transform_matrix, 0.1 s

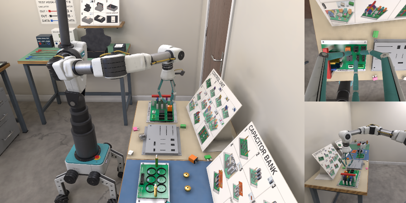R 618 -90 111, 7 -4 -100, -44 -90 0, 31, tips 0 -20 197, 20 13 199, -17 13 198. Base. Camera 652 -1263 799, -10 86 -51, 99 10 -2
matrix: 0.896 -0.439 0.073 0.618 -0.437 -0.899 -0.041 -0.090 0.083 0.005 -0.997 0.111; gripper: 0.031; thumb: 0.000 -0.020 0.197; index: 0.020 0.013 0.199; middle: -0.017 0.013 0.198
base: 0.000 0.000 0.000

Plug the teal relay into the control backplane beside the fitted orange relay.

matrix: 0.916 -0.383 0.121 0.617 -0.380 -0.924 -0.043 -0.156 0.128 -0.007 -0.992 0.134; gripper: 0.042; thumb: 0.000 -0.027 0.199; index: 0.024 0.015 0.200; middle: -0.024 0.015 0.200
